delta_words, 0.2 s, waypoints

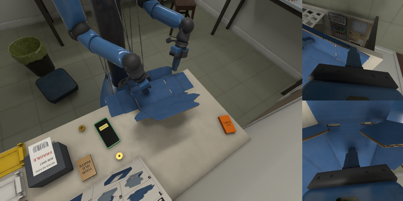R 16 635 416, 29 96 2, -50 14 86, 0. L 176 617 575, -12 89 -43, 84 32 44, 0. Base. Camera 1453, 6 87 50, 100 -6 0

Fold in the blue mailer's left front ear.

R right 1 down 10 away 1 tipaway 1 L left 27 down 13 away 29 cw 4 tipright 7 open 1 B500500500
